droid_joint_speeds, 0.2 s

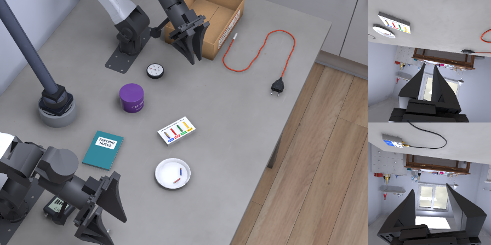R joints 5 -46 154 5 93 -17, 351 -295 136, 92 3 -39, -15 95 -28, 75. L joints 5 -48 145 29 73 -9, 295 237 130, 73 -36 -58, 40 91 -5, 22. Camera 716 -764 1343, -24 53 -81, 90 43 1

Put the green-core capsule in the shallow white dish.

[0.00, 0.00, 0.00, 0.00, 0.00, 0.00, 0.00, 1.44, 0.87, -0.43, 0.02, 1.11, 0.58, 0.83]
